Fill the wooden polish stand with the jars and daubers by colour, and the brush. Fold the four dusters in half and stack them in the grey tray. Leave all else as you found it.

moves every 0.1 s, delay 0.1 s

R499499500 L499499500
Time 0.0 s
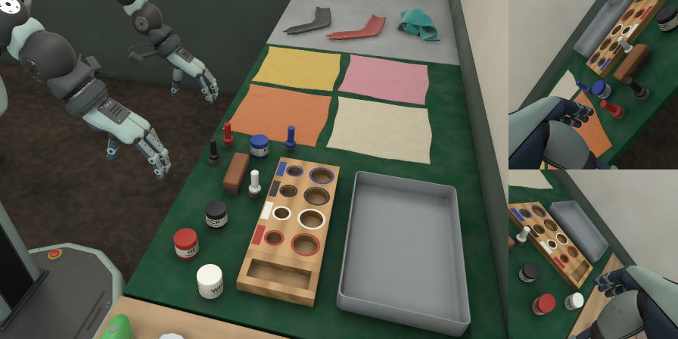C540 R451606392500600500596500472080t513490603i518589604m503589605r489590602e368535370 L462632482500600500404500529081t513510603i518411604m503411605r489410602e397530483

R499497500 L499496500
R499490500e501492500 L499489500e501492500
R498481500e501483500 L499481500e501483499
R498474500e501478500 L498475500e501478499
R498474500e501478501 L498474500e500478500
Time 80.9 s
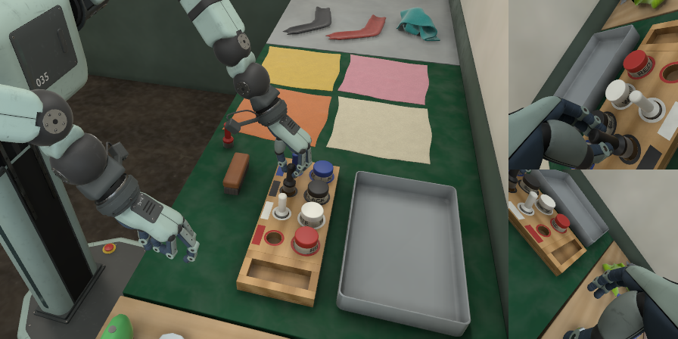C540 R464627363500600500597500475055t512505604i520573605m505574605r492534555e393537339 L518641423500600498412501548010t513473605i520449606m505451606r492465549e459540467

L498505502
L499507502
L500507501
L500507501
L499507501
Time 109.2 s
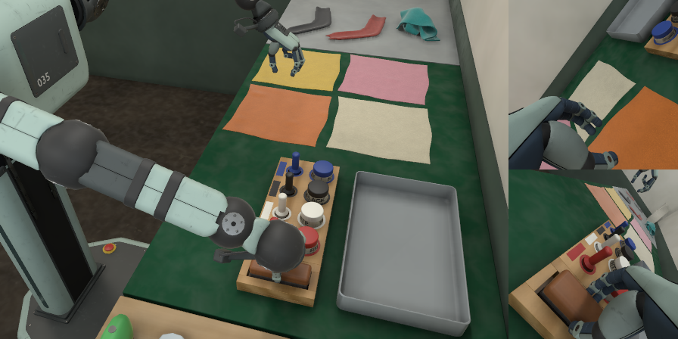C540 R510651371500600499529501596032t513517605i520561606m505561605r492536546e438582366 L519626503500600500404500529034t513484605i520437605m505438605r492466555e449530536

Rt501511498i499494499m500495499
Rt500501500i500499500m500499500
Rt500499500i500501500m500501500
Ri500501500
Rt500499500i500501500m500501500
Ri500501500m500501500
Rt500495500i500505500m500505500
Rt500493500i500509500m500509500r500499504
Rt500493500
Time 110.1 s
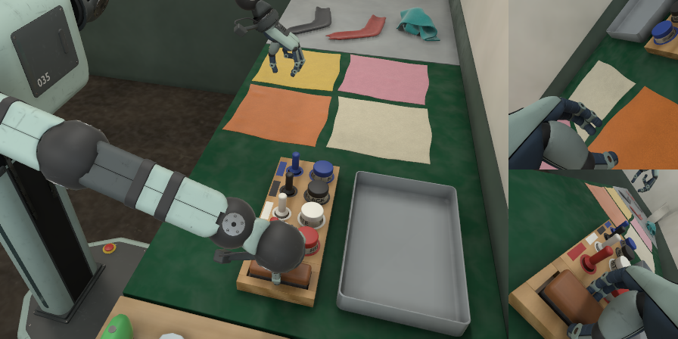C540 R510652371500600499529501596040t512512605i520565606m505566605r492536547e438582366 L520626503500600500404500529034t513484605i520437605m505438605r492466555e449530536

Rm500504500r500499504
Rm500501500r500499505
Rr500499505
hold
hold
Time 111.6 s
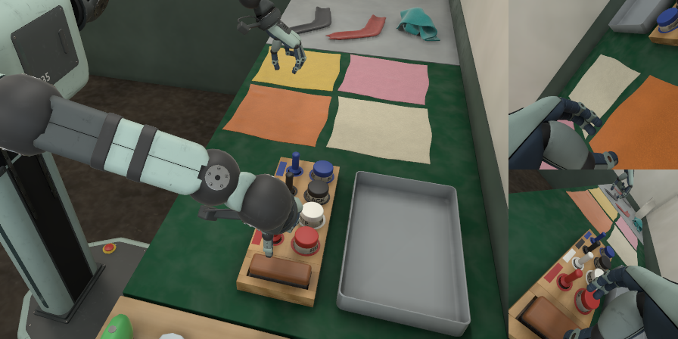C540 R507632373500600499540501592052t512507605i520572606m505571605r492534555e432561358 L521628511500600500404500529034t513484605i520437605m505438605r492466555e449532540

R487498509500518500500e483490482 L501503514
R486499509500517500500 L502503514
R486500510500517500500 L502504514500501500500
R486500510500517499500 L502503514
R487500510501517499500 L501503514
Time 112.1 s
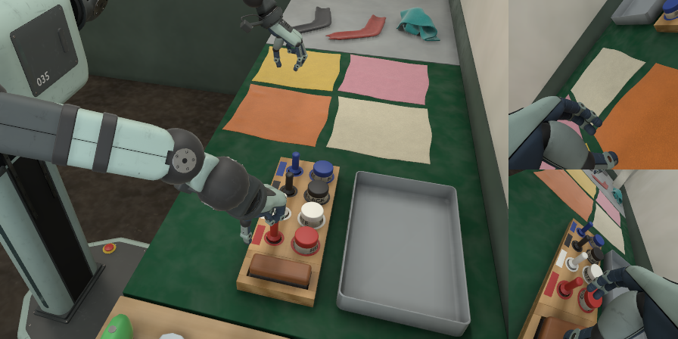C540 R501632378500600499567501574052t512507605i520572606m505571605r492534555e423554349 L523630519500600500405500530034t513484605i520437605m505438605r492466555e449535544

R486501509501518500500 L501503515
R486500509500518500500 L502503514
R486500510500517500500 L502503514
R487500510500517500500 L501503513500501499500
R487501510500517500500 L501502512
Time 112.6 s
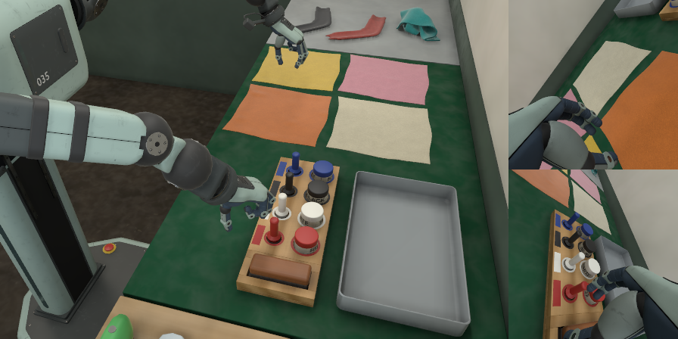C540 R494632384500600500587500549052t512507605i520572606m505571605r492534555e416551345 L525632527500600500405500531034t513484605i520437605m505438605r492466555e448538546

R487500510500517500500 L501502509
R486500510500517500500 L501501507
R486500510500517500500 L500500505
R486501510500517500500 L499500503
R487501510500518500500
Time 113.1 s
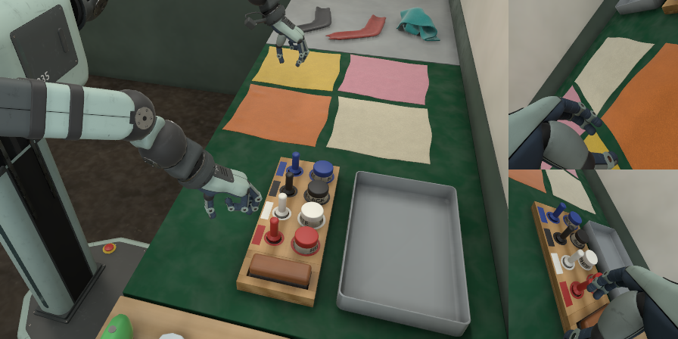C540 R487633389500600500598500519052t512507605i520572606m505571605r492534555e416548346 L526634531500600500405500531034t513484605i520437605m505438605r492466555e448540548

R487500510500518500500e511496512
R487500510500517500500e512496514 L499499500
R486501509500517500500
R488500508500516499500
R489499508500514499500
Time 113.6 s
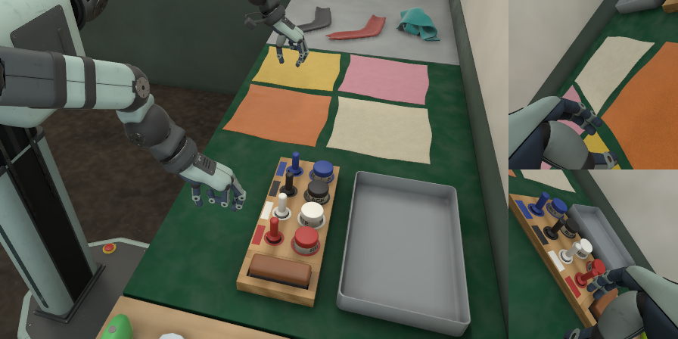C540 R481633395500600500599500487052t512507605i520572606m505571605r492534555e422545353 L526634531500600500405500531034t513484605i520437605m505438605r492466555e448540548

R490500507500512500500
R491500505500510500500
R494500503500507500500
R496500502500505500500
hold
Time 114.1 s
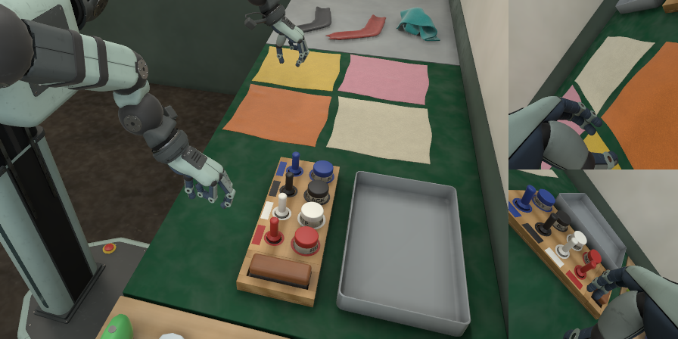C540 R477634398501600500595499470052t512507605i520572606m505571605r492534555e427542362 L526634531500600500405500531034t513484605i520437605m505438605r492466555e448540548

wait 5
R499500499
hold
hold
hold
Lt500501500i500499500m500499500
Lt500507501i500492502m500495501r500501504
Lt500516501i499484502m500486502r499499521
Lt500523499i498478499m499478501r498477542
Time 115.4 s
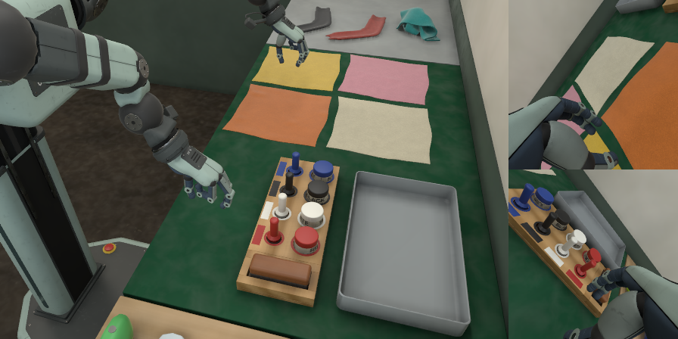C540 R477634398501600500595499468052t512507605i520572606m505571605r492534555e428542363 L526634531500600500405500531037t513485605i520435606m505437605r492466556e448540548

Lt500521498i498483497m498478499r498454543
Li498489497r499446526
Lr500466507
Lr500482498
Lm500499500r500493498
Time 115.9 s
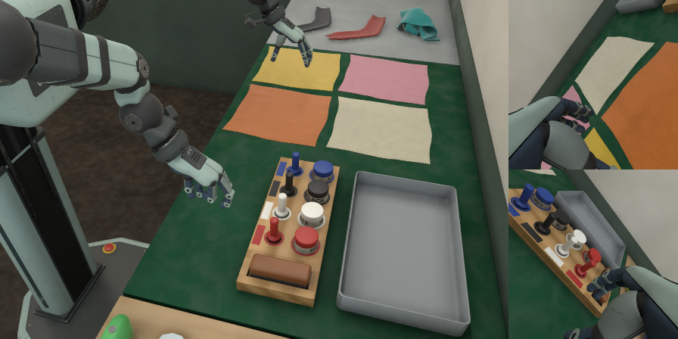C540 R477634398501600500595499468052t512507605i520572606m505571605r492534555e428542363 L526634531500600500405500531081t513510603i518411604m503411605r490417604e448540548

hold
hold
Rt500499500i500502500m500501500r500500501
Rt500495501i499507501m500505501r500499508
Rt500488500i498511500m499511501r499504528
Rt500485498i498511499m498515500r498531545
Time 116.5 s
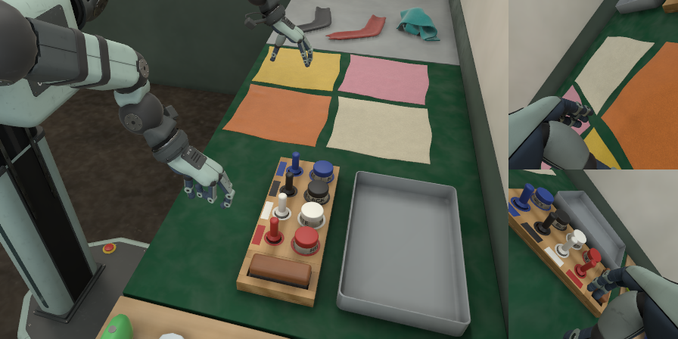C540 R477634398501600500595499468059t512504605i520577606m505574606r492533560e428542363 L526634531500600500405500531081t513511603i517411604m503410605r490410602e448540548

Rt500488498i498511498m498513500r496553538
Rm499508499r497553519
Rr501528503
Ri500501500r501512498
Rm500501500r501505499
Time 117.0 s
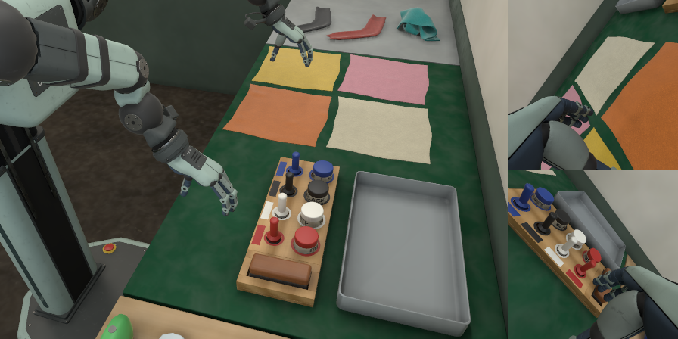C540 R477634398501600500595499468080t512490603i517589604m503589605r488585603e428542363 L526634531500600500405500531081t513511603i517411604m503410605r490410602e448540548

hold
Rr500502500
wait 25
L498498498 B500501500
L498498497 B500503500
L498499496 B500504500
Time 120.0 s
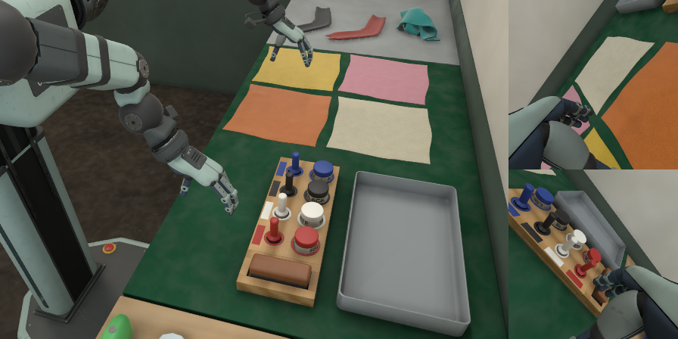C540 R477634398501600500595499468080t512489603i518589604m503590605r489590602e428542363 L526634531500600500405500531081t513511603i517411604m503410605r490410602e448540548

L497500496 B500504500
L497499495 B501504500
L497498494 B501505500
L497498493 B500506500
L496499493 B500506500
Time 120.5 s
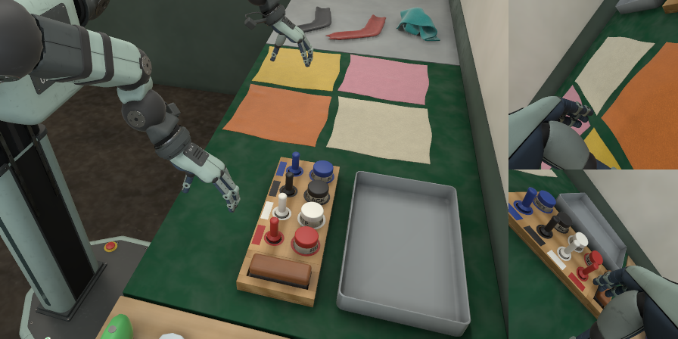C540 R478634400501600500595499468080t512489603i518589604m503590605r489590602e429542365 L526634531500600500405500531081t513511603i517411604m503410605r490410602e449539550

L495499493 B501507500
L496499492 B501508500
L497499491 B500509500
L496499491e501501499 B500509500
L494498490 B501510500
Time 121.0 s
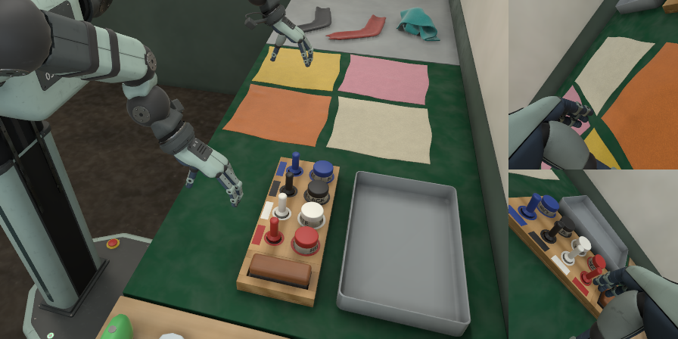C540 R480634404501600500595499468080t512489603i518589604m503590605r489590602e430542369 L526634531500600500405500531081t513511603i517411604m503410605r490410602e451538552

L494499490 B501510499
L495499489 B501511499
L495499488 B501512500
L495499487 B501512500
L494500488 B500512500
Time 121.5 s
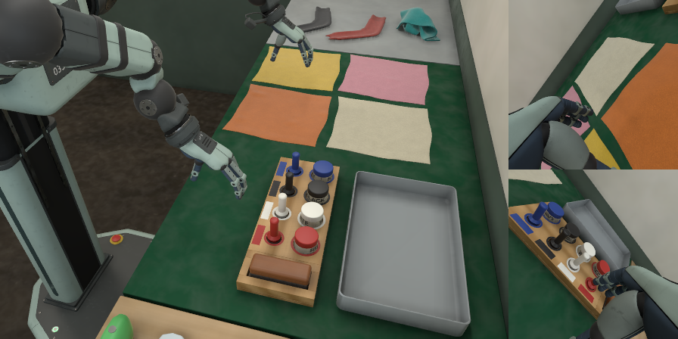C540 R482634409501600500595499468080t512489603i518589604m503590605r489590602e432542374 L526633531500600500405500531081t513511603i517411604m503410605r490410602e453537557

L493499487 B500513500
L493498486 B501514500
L494498486 B501515500
L495499486 B501515500
L494499485 B501515500
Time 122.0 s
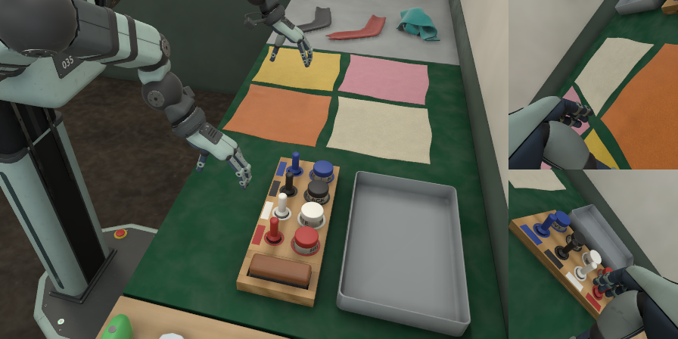C540 R484634415501600500595499468080t512489603i518589604m503590605r489590602e434542381 L526634530500600500405501531081t513511603i517411604m503410605r490410602e456536561

L493499484 B501515500
L493498484 B501516499
L493499485 B501516499
L493499484 B501517500
L493500484 B501517500
